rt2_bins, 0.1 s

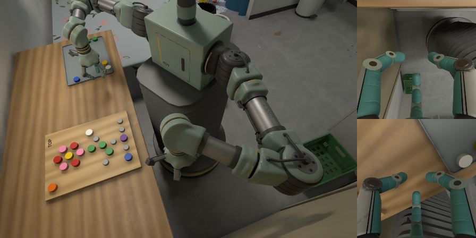R 271 -385 861, 0 0 -100, -100 9 0, 40, tips 0 -28 146, 24 14 146, -25 14 146. L 366 257 914, 0 0 -100, 2 -100 0, 48, tips 0 32 146, 28 -16 147, -27 -16 147. Base. Camera 521 420 1574, -37 -37 -85, -66 75 -4

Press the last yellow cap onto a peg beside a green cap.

0 116 113 128 128 128 126 183 128 128 128 128 128 128 128 128 128 128 128 128 128 128 128 169 128 128 128 128 128 128 128 128 128 128 128 128
